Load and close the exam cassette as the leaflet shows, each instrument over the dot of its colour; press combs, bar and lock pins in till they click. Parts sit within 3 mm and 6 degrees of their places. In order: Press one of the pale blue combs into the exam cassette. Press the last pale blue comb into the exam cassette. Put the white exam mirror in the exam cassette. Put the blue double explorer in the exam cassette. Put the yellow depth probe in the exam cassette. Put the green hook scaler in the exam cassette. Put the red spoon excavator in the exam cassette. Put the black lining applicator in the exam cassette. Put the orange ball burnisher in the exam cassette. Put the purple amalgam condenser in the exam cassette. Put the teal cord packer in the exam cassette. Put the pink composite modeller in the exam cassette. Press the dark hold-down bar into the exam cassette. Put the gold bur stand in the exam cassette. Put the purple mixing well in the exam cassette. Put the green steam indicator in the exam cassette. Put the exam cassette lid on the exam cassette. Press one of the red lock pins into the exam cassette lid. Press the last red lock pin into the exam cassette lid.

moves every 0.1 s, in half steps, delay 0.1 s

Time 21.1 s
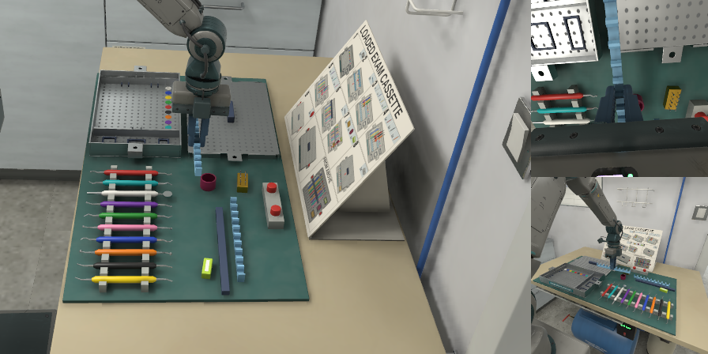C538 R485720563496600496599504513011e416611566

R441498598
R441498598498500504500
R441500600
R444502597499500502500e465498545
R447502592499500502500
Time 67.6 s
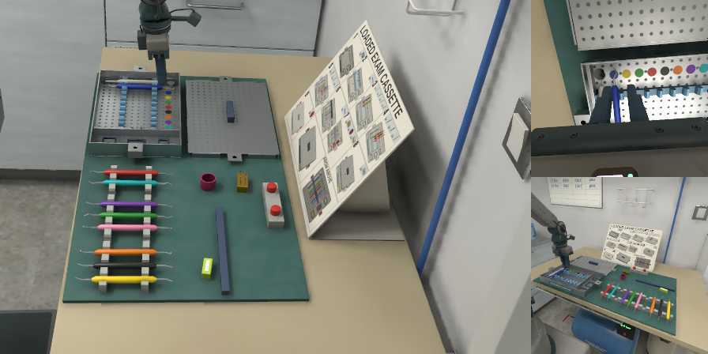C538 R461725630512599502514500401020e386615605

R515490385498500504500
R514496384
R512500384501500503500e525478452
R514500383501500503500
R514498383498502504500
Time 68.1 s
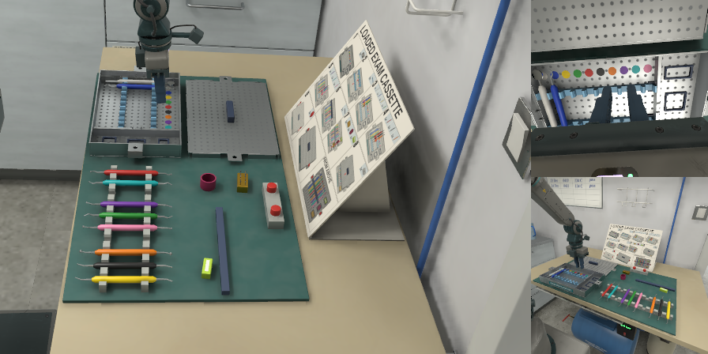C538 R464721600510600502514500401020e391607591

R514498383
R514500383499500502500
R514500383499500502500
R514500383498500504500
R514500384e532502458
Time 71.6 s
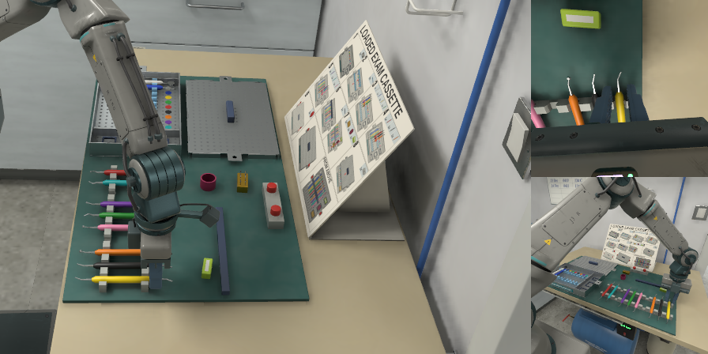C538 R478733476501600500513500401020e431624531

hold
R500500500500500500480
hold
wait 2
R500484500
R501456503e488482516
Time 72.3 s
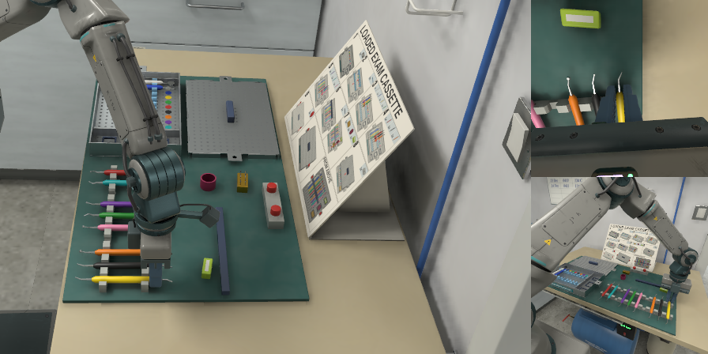C538 R478733476501600500513500401010e431624531

R498438523
R494436559
R488450590499500497500
R486468607
R485486613
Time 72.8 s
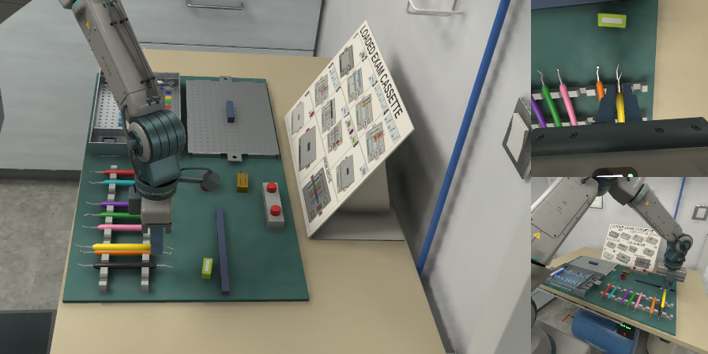C538 R477720486502600500513499401010e424615540

R487494614501500498500e463470562
R486498616e464474560
R484500617501500498500e461476557
R485500615e461480552
R486500616501500498500e460482550
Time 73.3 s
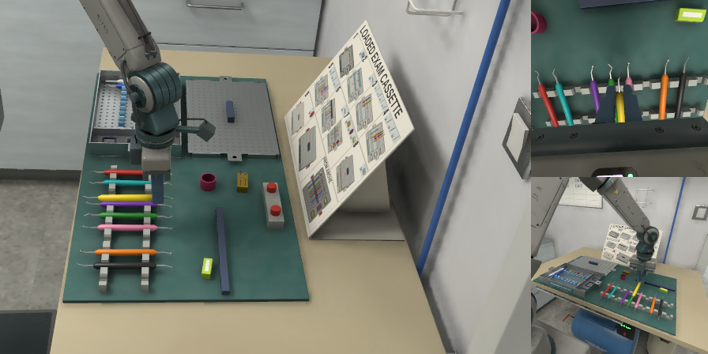C538 R473719516504600500513499401010e414607556

R486498616e460486550
R486498616502500496500e461488548
R486500616
R485500615501500498500
R485500615501500498500
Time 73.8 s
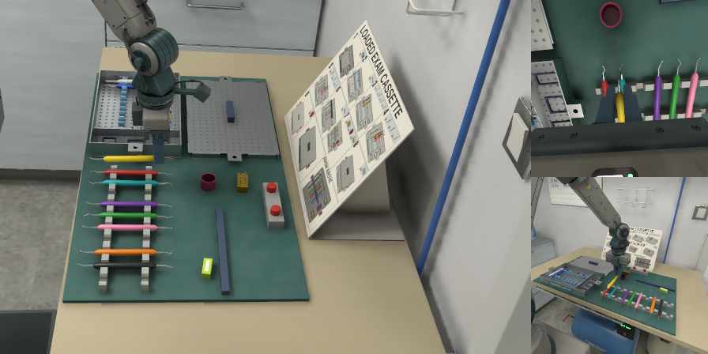C538 R470718546507600500512500401010e404603568

R486500616
R486500616501500498500
R486500616501500498500e469506551
R485500615502500496500e469510551
R485500615
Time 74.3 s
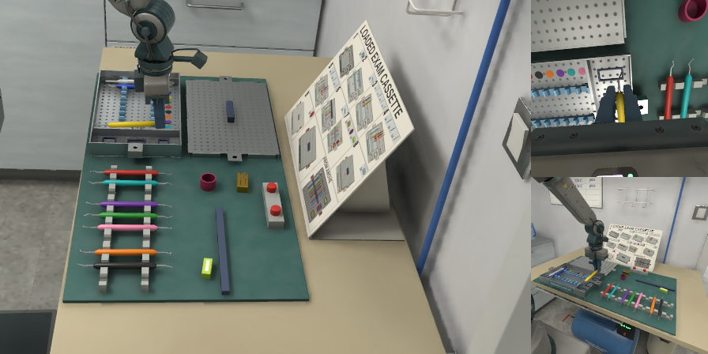C538 R467718576508600501512500401010e395603580

R486500616502500496500
R487500614
R486502611499500497500
R487502605
R488506594501500498500e480524546
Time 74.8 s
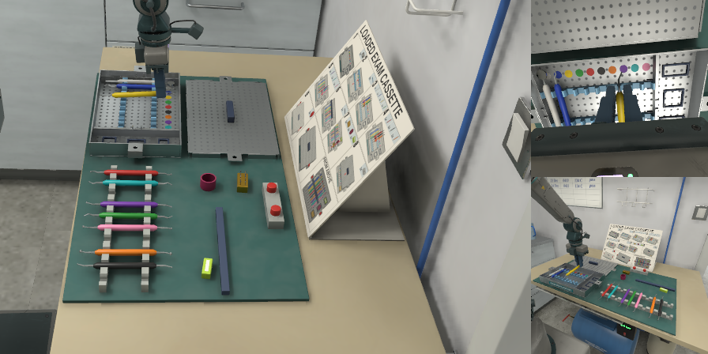C538 R463718606511599501512500401010e388607593

R490508580
R494512564
R494516548501498498500
R497514530
hold
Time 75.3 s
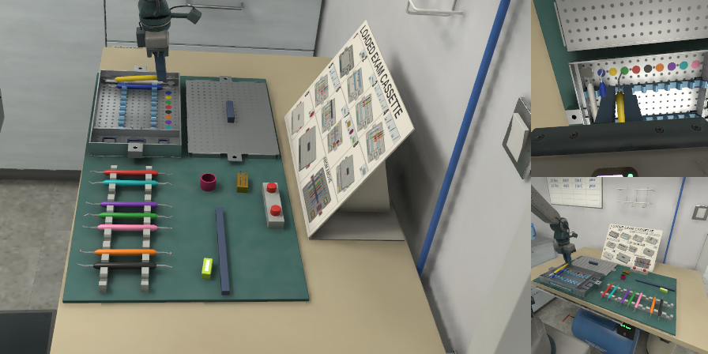C538 R461721625512599501512500401010e385613603

hold
hold
hold
R500514500
R500528500500498500500
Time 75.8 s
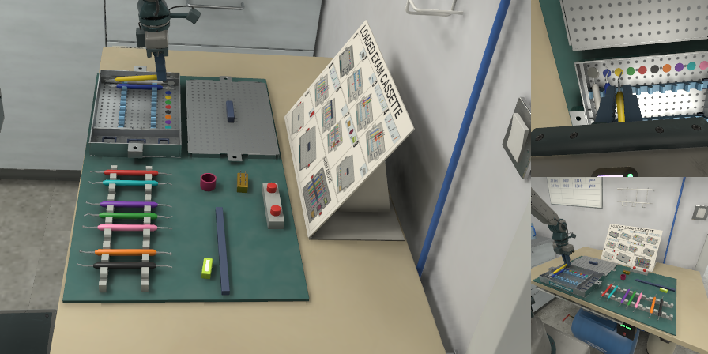C538 R461722627512599502513500401010e385614603

R500534500
R501528498
R499520497
R498514499
R500508500
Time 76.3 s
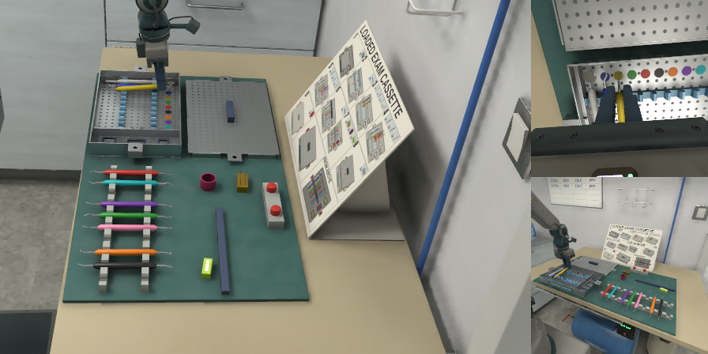C538 R461729627513599502514500401010e388616605

hold
hold
hold
R500500500500500500510
hold
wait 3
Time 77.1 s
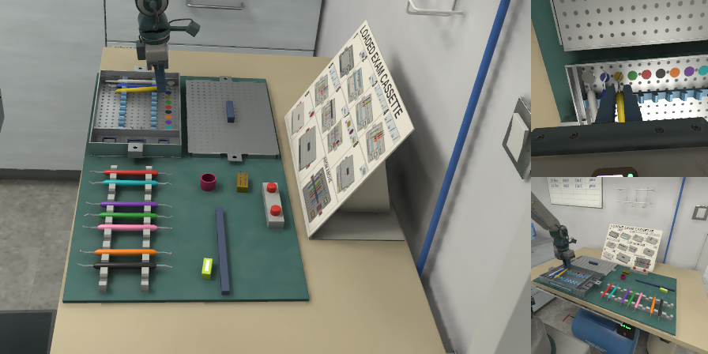C538 R461730627512599502514500401010e388617605

hold
R499496497
R500476491
R502456481
R506456450
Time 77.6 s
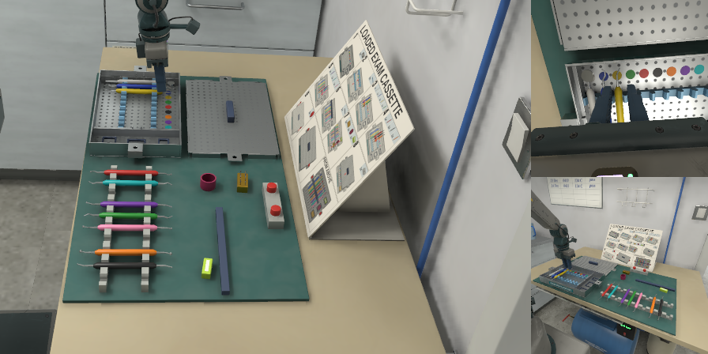C538 R461727626512599502514500401020e388616605

R511472418499500502500e506470461
R514486398500502504500e515474456
R514492393500502504500e522476455
R513496391e524478454
R513498391498500504500
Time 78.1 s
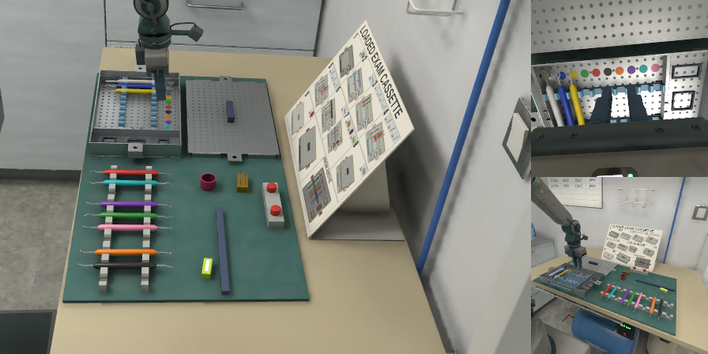C538 R464721604510599502513500401020e390608594

R511500390
R513500391498500504500
R513500391500502504500
R513500391500502504500
R513500391498500504500
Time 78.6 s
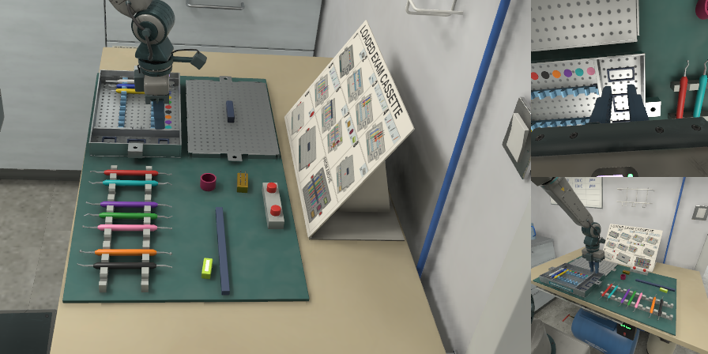C538 R466721578507600501512500401020e397604581

R513498391498500504500e529502463
R513498391
R514500393498502504500
R515500392498502504500
R514502393
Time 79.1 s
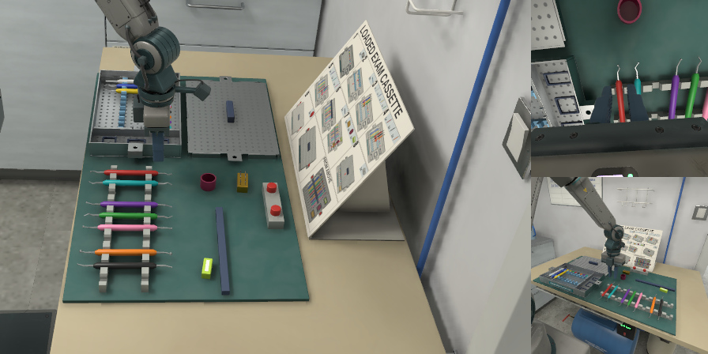C538 R470721547504600500512500401020e405604570

R511504399500500504500
R509506407e536516466
R510508420
R509512435499502502500
R506518452
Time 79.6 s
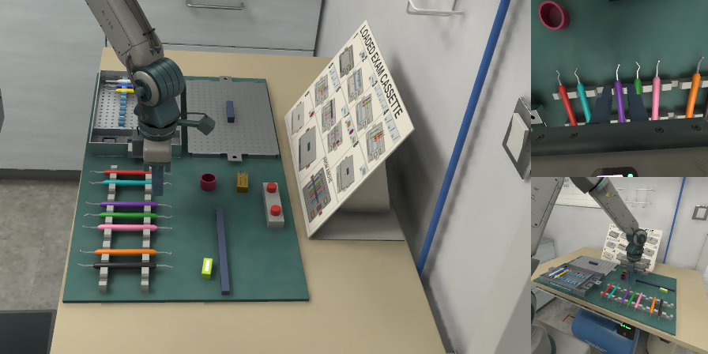C538 R472723523501600500511500401020e414608560

R505522467
R501516485
hold
R500500500
hold
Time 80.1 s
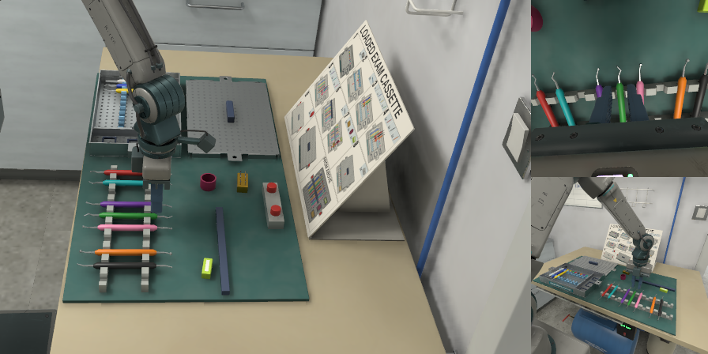C538 R473726517501600500511500401020e418611556

R500502500
R500512500
R500522500
R500526500
R498524499
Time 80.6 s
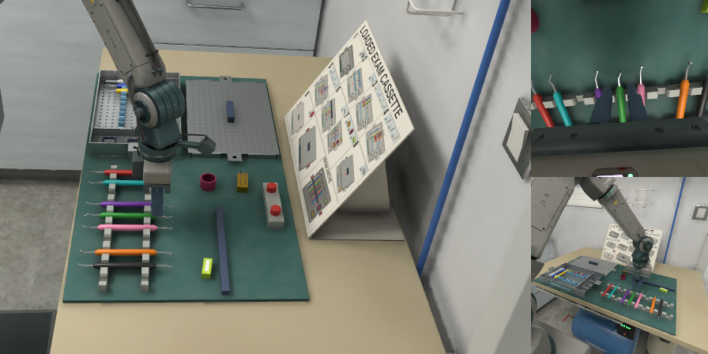C538 R473729517501600500511500401020e420612556

R498520499
R500516500
hold
R500502500
hold
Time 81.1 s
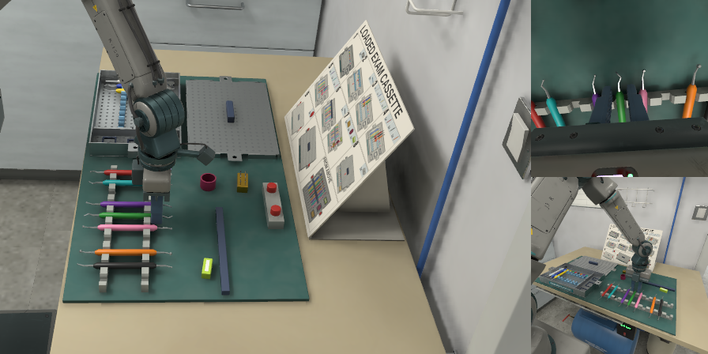C538 R473733517501600500511500401020e422614555

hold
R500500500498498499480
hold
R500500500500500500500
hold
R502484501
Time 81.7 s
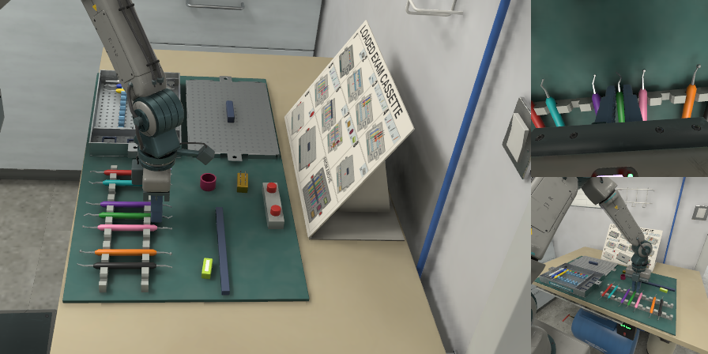C538 R473733517501600499511499401010e422614555

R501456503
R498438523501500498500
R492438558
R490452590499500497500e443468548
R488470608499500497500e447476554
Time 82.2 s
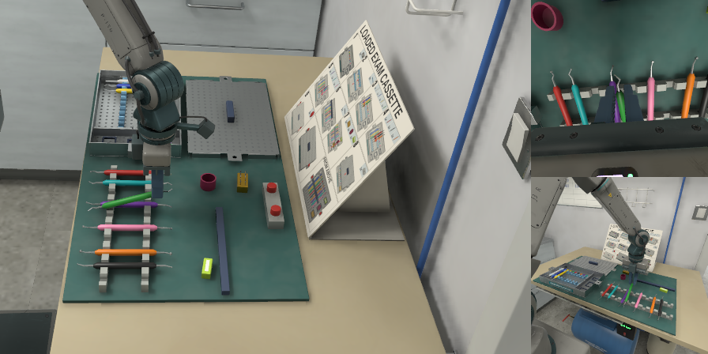C538 R472721525502600500511500401012e414608558

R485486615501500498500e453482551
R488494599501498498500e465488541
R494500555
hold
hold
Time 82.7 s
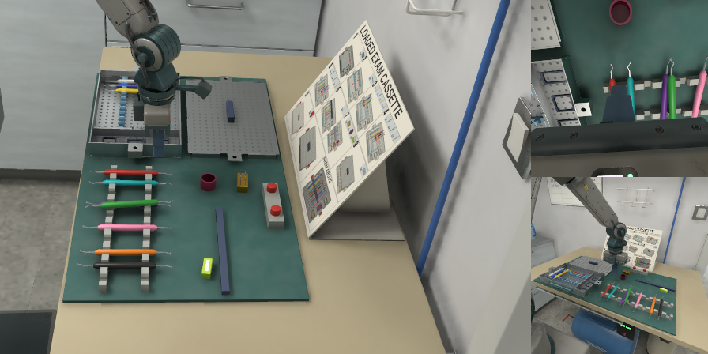C538 R470718547504600500512499401000e404604569

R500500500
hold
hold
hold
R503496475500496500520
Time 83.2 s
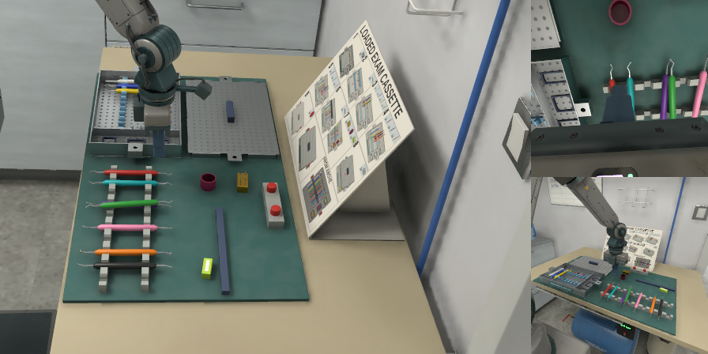C538 R470719547504600500512500401000e404604569

R506492450499492502500
R509494427498490504500
R510500420500488504500
R509514427499488502500
R507526439499490502500
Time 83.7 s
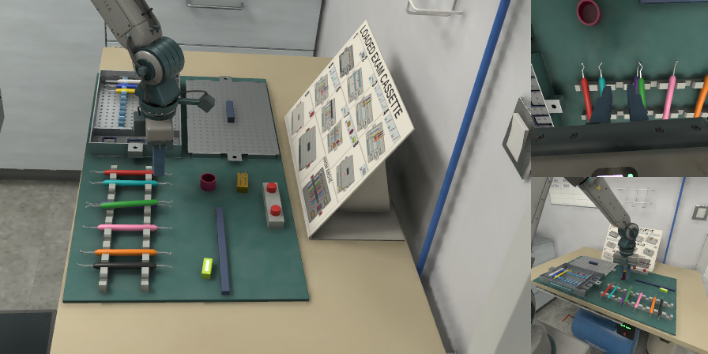C538 R471718532502600500520500402020e408604563

R505534462499494502500
R502532481
R501522494500498500500
R499508497
hold
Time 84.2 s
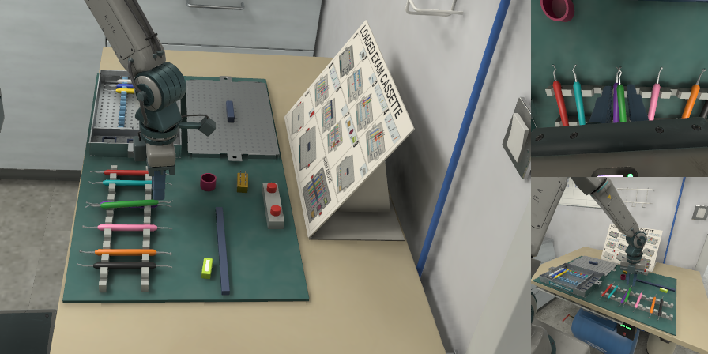C538 R472725524501600500524499403020e415608558

hold
R500512500
R500526500
R500530500
R500522500e513512506
hold
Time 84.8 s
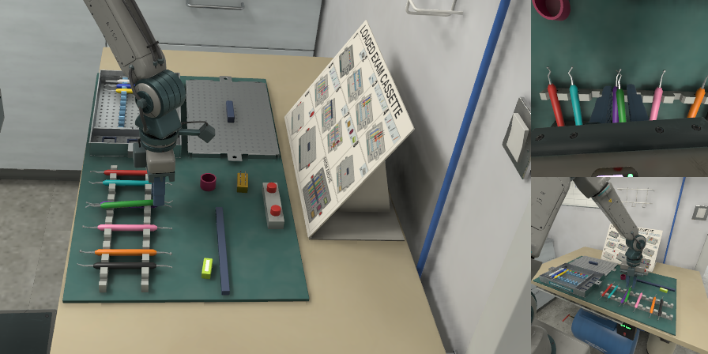C538 R472728524501600499524499403020e417610558

R500504500
hold
hold
R500498500500500500480
hold
R500500500
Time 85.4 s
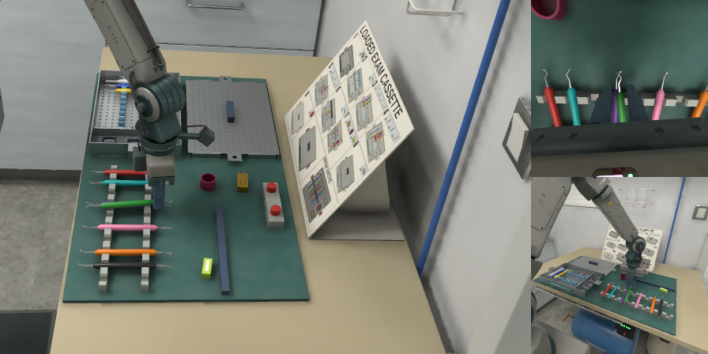C538 R472730524501600499524499403020e418611559

hold
R500496500
R499474502
R499452511
R494446539501502498500
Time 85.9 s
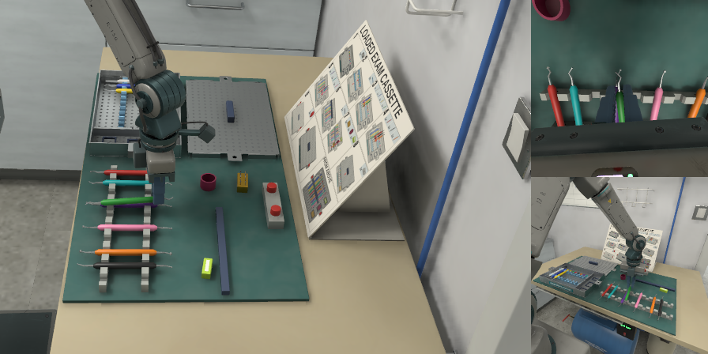C538 R472727525501600500524499403010e417610559

R492454572499504497500
R488472599499504497500
R488484608501504498500
R485494608502504496500e462490546
R488498608e464494547
